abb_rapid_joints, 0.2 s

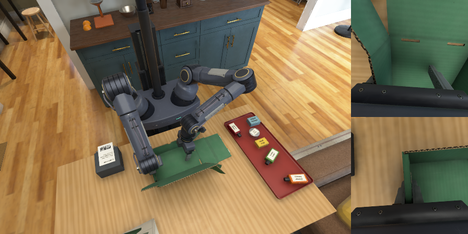R joints -21 47 -25 92 -1 69 3, 422 -182 23, -40 0 -92, 0 100 0, 10. L joints 15 61 57 108 -70 63 -12, 409 0 15, 2 -17 -98, 100 0 2, 86. Torso joints 428. Base. Camera 849 -153 901, -60 17 -78, 35 93 -6
T_ROB_R: MoveAbsJ [-20.5,46.8,-25.3,91.6,-0.8,69.0,3.2], vmax, fine, tool0;
T_ROB_R: g_MoveTo 9.6;
T_ROB_L: MoveAbsJ [15.0,60.9,57.1,107.7,-70.5,62.9,-12.1], vmax, fine, tool0;
T_ROB_L: g_MoveTo 85.7;
Set_torso [428.1];
Set_base [0.0,0.0,0.0];

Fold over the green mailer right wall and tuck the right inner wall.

T_ROB_R: MoveAbsJ [-18.8,49.9,-24.7,89.7,0.0,71.9,2.3], vmax, fine, tool0;
T_ROB_R: g_MoveTo 9.2;
T_ROB_L: MoveAbsJ [15.3,62.0,56.8,106.6,-69.5,63.4,-13.3], vmax, fine, tool0;
T_ROB_L: g_MoveTo 84.7;
Set_torso [425.8];
Set_base [0.1,-0.1,0.0];
